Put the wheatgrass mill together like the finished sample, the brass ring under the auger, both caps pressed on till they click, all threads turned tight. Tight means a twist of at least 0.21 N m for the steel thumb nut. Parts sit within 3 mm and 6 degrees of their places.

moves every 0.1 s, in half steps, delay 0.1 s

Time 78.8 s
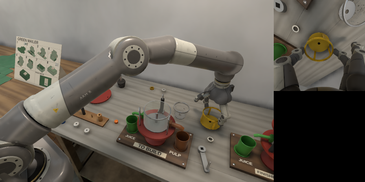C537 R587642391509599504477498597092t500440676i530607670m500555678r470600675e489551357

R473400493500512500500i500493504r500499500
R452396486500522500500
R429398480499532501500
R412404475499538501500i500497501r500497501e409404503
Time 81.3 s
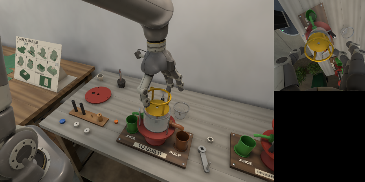C537 R516599370508599493577498564092t500440676i530594676m500555678r470595676e427496333

R500508500
R500510500
R500510500
R500508500
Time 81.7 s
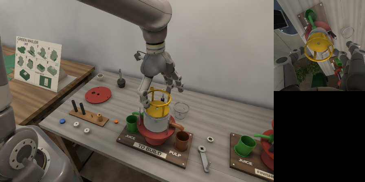C537 R516600370509599493577497564092t500440676i530594676m500555678r470595676e427496334

R500508500
R500510500
R500510500
R500510500e497502508
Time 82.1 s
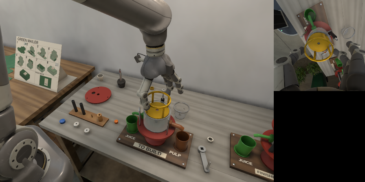C537 R516603370509599493577497564092t500440676i530594676m500555678r470595676e427496335

R500510500e497502508
R500510500e500502506
R500510500e501502504
R500508500e501500504
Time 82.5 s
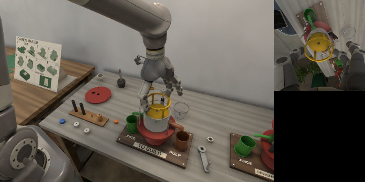C537 R516605370509599493577497564092t500440676i530594676m500555678r470595676e428497337

R500508500e500500503
R500508500e500502503
R500508500e500502503
R500508500e501500504
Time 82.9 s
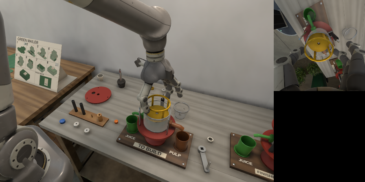C537 R516607370509599493577497564092t500440676i530594676m500555678r470595676e428497337

R500508500e501500504
R500510500e501502504
R500510500e501502504
R500510500e501502504
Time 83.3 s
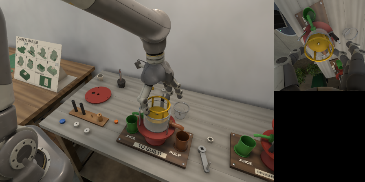C537 R516609370509599493577497564092t500440676i530594676m500555678r470595676e428498338

R499510499e500502506
R499510499
R500510500
R500508500t500506500m500492500
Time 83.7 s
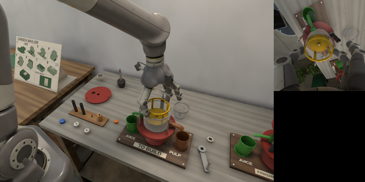C537 R516611370509599493577497564092t500440676i530594676m500555678r470595676e428498340

Rt500499500m500499500
R500500500m500501500
Rt500499500
hold
Rt500499500i500502499m500501500r500502499
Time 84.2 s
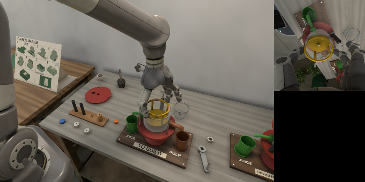C537 R516612370509599493577497564096t500438676i530594676m500557678r470595676e429498340

hold
hold
Rt500498500i500509496m500504500r500509496
Rt500496500i500518490m500507500r500517491
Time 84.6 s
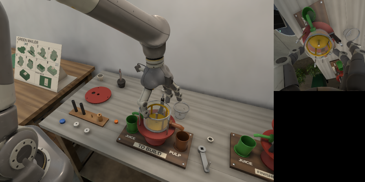C537 R516612370509599493577497564097t500437676i530596675m500558678r470596676e429498340

R500494500i500517490r500516490
R500486500t500498500i500515490r500513491
R501470501t500498500i500514489m500496500r500515488
R504452504t500502500i500510492
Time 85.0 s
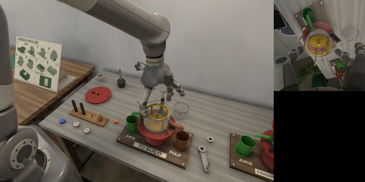C537 R516610370509599493577497564107t500434676i530617663m500564678r470615665e428498339

R516450516501502501500t500496500m500498500r500507494
R534466534503504503500t500502500i500500501m500491500r500499500
R555484552503504503500i500501499m500499500r500501499
R571496571504504504500t500506500i500499501m500494500r500499501
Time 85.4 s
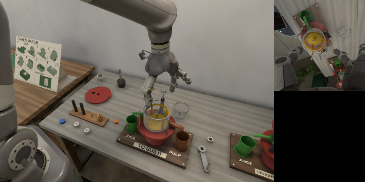C537 R523601377508600495578497562099t500434676i530624658m500556678r470623658e432500344

R581500578504504504500i500501499m500503500r500502499
R587504583507504504500
R585510582507506504500
R582520579506506503500
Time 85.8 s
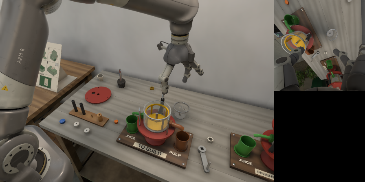C537 R541601395503600498581499559098t500438676i530624657m500559678r470625657e448514360

R572538569507504501500
R554560554507502501500
R535574532t500500499e537552528
R518584516e517538525
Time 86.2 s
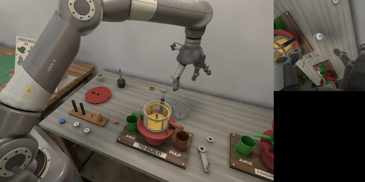C537 R553611406501600500582499557098t500438676i530624657m500559678r470625657e461526367

R506588506
R500588500
R499578499501502499500
R500564500
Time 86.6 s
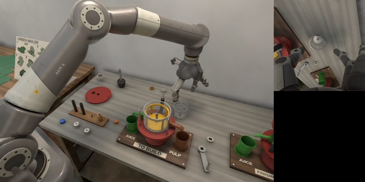C537 R554630407501600501582499557098t500438676i530624657m500559678r470625657e464534372

R500544500
R500522500
R500508500
hold
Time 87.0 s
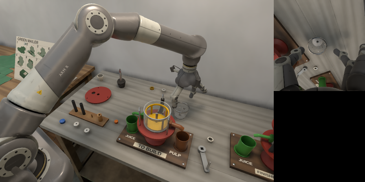C537 R554638407502600501582498557098t500438676i530624657m500559678r470625657e466537373

hold
hold
R497504497
R497512494
R497522494
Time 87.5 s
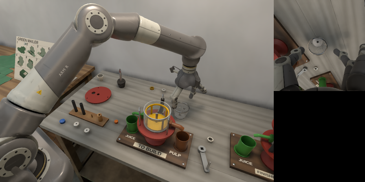C537 R554639407502600501582498557098t500438676i530624657m500559678r470625657e465537373

R497530494
R497534497
R499534499
R500524497
